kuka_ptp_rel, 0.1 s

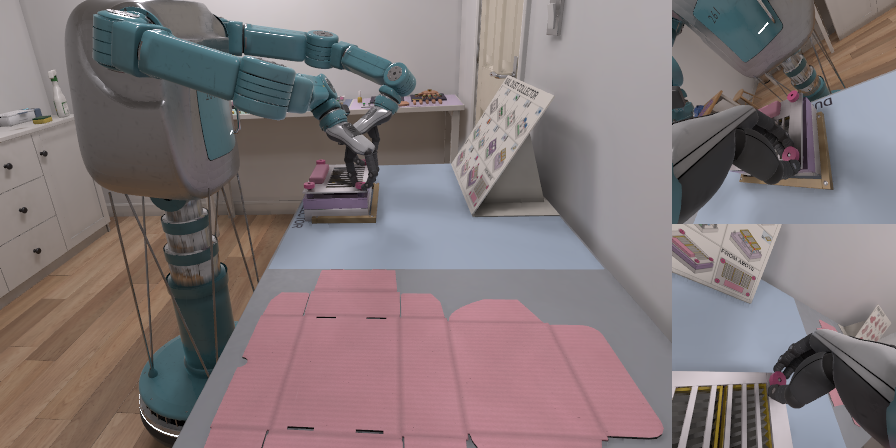R joints 81 20 -97 104 41 -102 122, 488 -97 90, 0 0 -100, 79 -61 0, 18, tips 15 29 124, 24 62 125, 6 64 125. L joints 88 16 -101 56 125 -86 -114, 487 100 90, 1 -1 -100, 85 53 1, 18, tips 16 -30 124, 23 -64 125, 6 -62 124. Torso joints 300. Base. Camera 564 -1113 418, -13 91 -39, 99 11 -6

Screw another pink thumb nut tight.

R: PTP_REL {A1 0.29, A2 -0.58, A3 -0.21, A4 -0.83, A5 0.84, A6 -0.48, A7 1.10}
R: GRIP(16.6)
R: SET_thumb({thumb_x -0.2, thumb_y -4.4, thumb_z 0.9})
R: SET_index({index_x 0.2, index_y 1.7, index_z -0.2})
R: SET_middle({middle_x 0.0, middle_y 2.0, middle_z 0.0})
L: PTP_REL {A1 -0.04, A2 -0.12, A3 0.08, A4 -0.12, A5 -0.19, A6 -0.30, A7 -0.93}
L: GRIP(4.1)
L: SET_thumb({thumb_x -1.0, thumb_y 7.0, thumb_z 2.0})
L: SET_index({index_x 0.2, index_y -1.9, index_z 1.8})
L: SET_middle({middle_x 0.0, middle_y -2.0, middle_z 2.0})
